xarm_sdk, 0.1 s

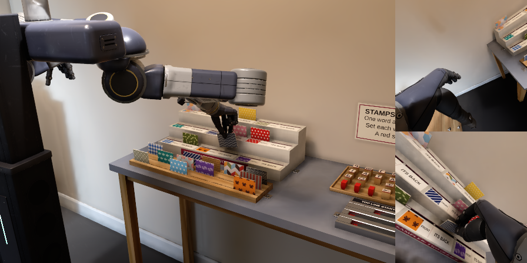R 551 -256 118, 14 -16 -98, 98 -13 16, 0, tips 15 39 125, 24 52 126, 6 54 125, -10 41 61, -21 40 55. L 372 350 320, 0 0 -100, -100 0 0, 96, tips 15 12 123, 21 -106 124, 4 -106 125, -13 -107 122, -28 -104 102. Base. Camera -626 -808 589, 82 47 -33, 48 -88 -5
right.set_servo_cartesian([551.4, -255.6, 117.6, 170.4, 7.6, 81.0])
right.set_gripper_position(0)
right.move_thumb(14.9, 38.9, 124.6)
right.move_index(23.7, 52.3, 125.7)
right.move_middle(6.0, 54.2, 124.7)
right.move_ring(-10.0, 41.2, 60.5)
right.move_little(-21.3, 40.2, 54.8)
left.set_servo_cartesian([372.2, 349.7, 319.9, 179.8, 0.1, -90.0])
left.set_gripper_position(850)
left.move_thumb(15.1, 12.0, 123.1)
left.move_index(21.1, -105.7, 124.2)
left.move_middle(4.0, -106.2, 125.3)
left.move_ring(-12.5, -106.9, 121.5)
left.move_little(-28.1, -104.4, 102.2)
base.move(0.0, 0.0, 0.0)

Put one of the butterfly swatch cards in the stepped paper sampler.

right.set_servo_cartesian([556.5, -256.8, 110.8, 169.8, 7.9, 80.9])
right.move_thumb(15.9, 43.5, 123.4)
right.move_index(22.9, 49.2, 124.6)
right.move_middle(5.9, 52.5, 123.8)
right.move_ring(-10.1, 41.3, 60.4)
right.move_little(-21.6, 40.1, 54.6)
left.set_servo_cartesian([371.8, 349.6, 320.0, 179.8, 0.1, -90.0])
base.move(0.0, -0.1, 0.0)
